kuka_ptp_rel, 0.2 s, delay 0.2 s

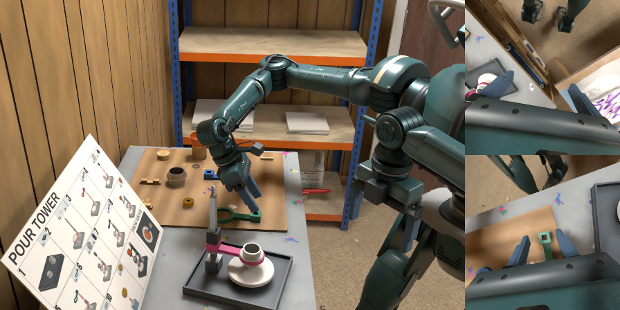R joints 82 74 -94 97 -66 91 -113, 358 -347 68, -36 36 -86, 71 70 0, 52. L joints 98 18 -82 110 -80 97 -87, 352 6 198, 0 0 -100, 0 100 0, 110. Torso joints 398. Base. Camera 1010 422 754, -53 -70 -49, -80 60 1

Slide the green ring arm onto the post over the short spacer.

R: PTP_REL {A1 -1.22, A2 -0.43, A3 -0.41, A4 -0.60, A5 -0.47, A6 -1.30, A7 -0.79}
R: GRIP(44.2)
L: PTP_REL {A1 -0.01, A2 -0.02, A3 -0.01, A4 -0.06, A5 0.00, A6 0.00, A7 -0.03}
